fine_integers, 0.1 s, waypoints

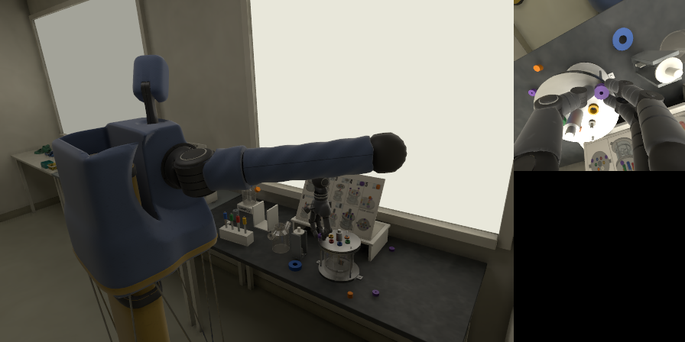R 618 -310 184, 1 0 -100, 36 93 0, 14, tips 0 -18 176, 15 18 178, -15 18 178. Base. Camera -448 -1109 954, 63 71 -33, 73 -68 -6
61760,-31034,18375,5667,30829,-24,1388,0,-1848,17617,1517,1797,17752,-1517,1782,17769,0,0,0

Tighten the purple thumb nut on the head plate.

61529,-31030,18347,14549,27849,5,82,0,-1096,17312,1517,1293,17591,-1517,1165,17591,-10,11,3
